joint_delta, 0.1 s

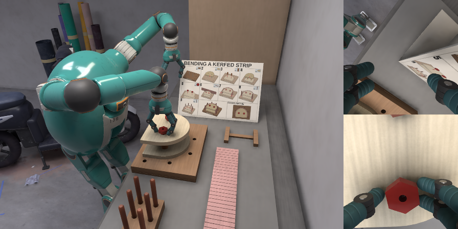R joints 122 54 -90 113 -73 77 -109, 412 -68 157, 0 1 -100, 98 19 0, 38, tips 0 -28 145, 12 27 146, -12 27 146. L joints 150 105 -111 139 -64 89 105, 300 291 225, 0 1 -100, 69 72 0, 62, tips 0 40 146, 12 -39 147, -12 -39 147. Torso joints 442. Base. Camera 815 -774 739, -38 76 -53, 91 42 -6

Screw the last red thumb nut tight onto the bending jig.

R501500499501500499510497t500502500i500501500m500500501 L500500500500500500500499t500500500i500500500m500500500
